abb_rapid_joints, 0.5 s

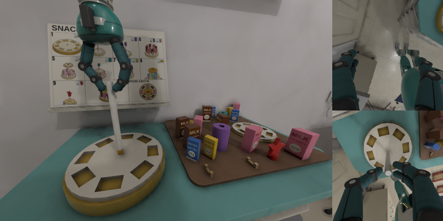R joints 142 43 -130 92 139 -61 172, 484 -96 240, 0 0 -100, -58 -82 0, 21, tips 0 -19 145, 12 19 147, -12 20 146. L joints 93 103 -52 126 -60 101 -38, 312 325 322, 0 0 -100, 0 -100 0, 126, tips 0 75 145, 12 -74 147, -12 -74 147. Torso joints 469. Base. Head -35 18. Camera 184 -53 263, 78 -54 -31, -57 -82 0
T_ROB_R: MoveAbsJ [142.0,42.6,-129.7,91.8,139.5,-60.8,171.5], vmax, fine, tool0;
T_ROB_R: g_MoveTo 21.4;
T_ROB_R: Set_thumb [0.0,-19.3,145.1];
T_ROB_R: Set_index [11.5,19.0,146.7];
T_ROB_R: Set_middle [-11.5,19.6,146.1];
T_ROB_L: MoveAbsJ [93.0,102.6,-51.6,126.2,-60.3,101.3,-38.4], vmax, fine, tool0;
T_ROB_L: g_MoveTo 126.1;
T_ROB_L: Set_thumb [0.0,75.1,145.4];
T_ROB_L: Set_index [11.5,-74.1,146.5];
T_ROB_L: Set_middle [-11.5,-74.1,146.5];
Set_torso [469.2];
Set_base [0.0,0.0,0.0];
Set_head [-34.8,18.0];

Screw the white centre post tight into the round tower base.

T_ROB_R: MoveAbsJ [134.3,47.2,-117.4,92.0,128.4,-67.2,121.9], vmax, fine, tool0;
T_ROB_R: g_MoveTo 21.3;
T_ROB_R: Set_thumb [0.0,-19.3,145.0];
T_ROB_R: Set_index [11.5,18.8,146.7];
T_ROB_R: Set_middle [-11.5,19.3,146.1];
T_ROB_L: MoveAbsJ [92.7,102.5,-51.8,126.2,-60.4,101.2,-38.4], vmax, fine, tool0;
Set_torso [470.1];
Set_base [-0.1,0.0,0.0];
Set_head [-34.7,18.0];
